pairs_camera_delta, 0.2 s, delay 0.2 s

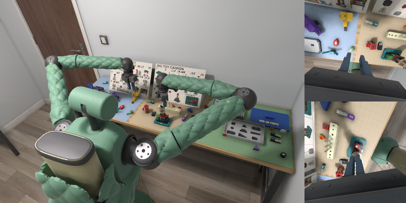R 88 22 1402, 10 78 62, 7 61 -79, 5. L -156 -99 1513, 10 78 62, 86 25 -45, 27. Camera 1058, -10 -78 -62

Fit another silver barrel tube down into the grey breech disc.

R: position x=+1 y=+6 z=+5 grip=-5 | L: position x=+0 y=+0 z=+0
